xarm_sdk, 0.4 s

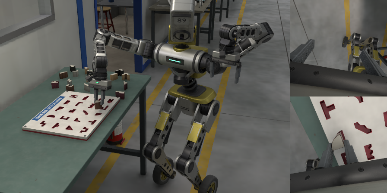R 520 -199 89, 21 5 -98, 23 -97 0, 26. L 302 385 294, 0 0 -100, 0 -100 0, 110. Base. Camera 1714 1011 907, -72 -55 -42, -60 80 -1
right.set_servo_cartesian([520.3, -198.8, 88.6, 179.9, -12.3, 13.0])
right.set_gripper_position(204)
left.set_servo_cartesian([302.4, 384.5, 294.2, -180.0, -0.1, 0.1])
left.set_gripper_position(850)
base.move(0.0, 0.0, 0.0)

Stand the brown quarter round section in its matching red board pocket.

right.set_servo_cartesian([521.9, -204.0, 72.7, 179.8, -12.4, 12.7])
right.set_gripper_position(0)
left.set_servo_cartesian([302.4, 384.7, 294.1, -180.0, -0.1, 0.1])
